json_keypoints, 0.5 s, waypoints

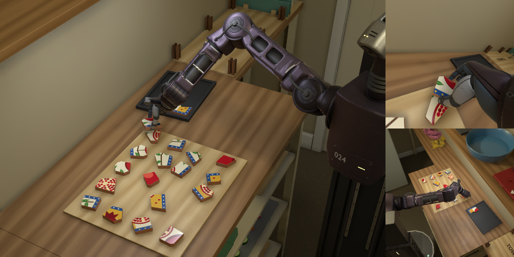R 225 -655 55, 26 -16 -95, -54 -84 0, 28, tips 13 12 105, 13 67 105, 5 38 52, -9 35 47, -18 35 43. Base. Camera 1179 465 1138, -57 -56 -60, -70 71 1
{"arm": {"points": [194.3, -636.2, 169.7, 237.8, -635.3, 55.4, 212.2, -675.4, 55.2], "thumb": [13.0, 12.5, 104.8], "index": [13.0, 67.4, 105.5], "middle": [5.4, 37.9, 52.3], "ring": [-8.5, 35.1, 47.2], "little": [-18.1, 34.7, 42.9]}, "base": [0.0, 0.0, 0.000]}

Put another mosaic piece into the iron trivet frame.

{"arm": {"points": [103.3, -703.3, 164.3, 131.9, -730.1, 49.7, 102.4, -742.8, 49.8], "thumb": [13.8, 25.2, 103.3], "index": [14.0, 54.7, 104.0], "middle": [5.4, 37.4, 53.0], "ring": [-8.6, 35.3, 47.0], "little": [-17.8, 34.7, 42.9]}, "base": [0.1, 0.0, 0.000]}
